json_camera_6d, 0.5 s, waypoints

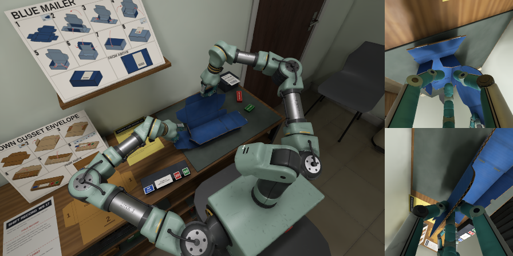R 62 -177 952, -22 57 79, 39 79 -47, 0, tips 0 -7 146, 6 5 145, -3 6 145. L -75 17 931, 36 7 93, -80 -49 34, 20, tips 0 18 146, 15 -9 146, -16 -9 147. Base. Camera 862, -6 -63 -77
{"right": {"position": [0.062, -0.177, 0.952], "rotation": [0.894, -0.199, 0.400, 0.387, 0.795, -0.468], "gripper": 0.000, "thumb": [0.000, -0.007, 0.146], "index": [0.006, 0.005, 0.145], "middle": [-0.003, 0.006, 0.145]}, "left": {"position": [-0.075, 0.017, 0.931], "rotation": [-0.482, 0.868, 0.117, -0.800, -0.490, 0.345], "gripper": 0.020, "thumb": [0.000, 0.018, 0.146], "index": [0.015, -0.009, 0.146], "middle": [-0.016, -0.009, 0.147]}, "base": [0.000, 0.000, 0.000]}

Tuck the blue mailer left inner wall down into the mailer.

{"right": {"position": [0.062, -0.174, 0.955], "rotation": [0.894, -0.200, 0.400, 0.388, 0.793, -0.470], "gripper": 0.041, "thumb": [0.000, 0.023, 0.123], "index": [-0.026, -0.015, 0.112], "middle": [0.029, -0.017, 0.110]}, "left": {"position": [-0.117, 0.056, 0.934], "rotation": [-0.724, 0.354, 0.592, -0.282, -0.935, 0.215], "gripper": 0.020, "thumb": [0.000, 0.019, 0.147], "index": [0.015, -0.009, 0.146], "middle": [-0.016, -0.009, 0.147]}, "base": [0.000, 0.000, 0.000]}
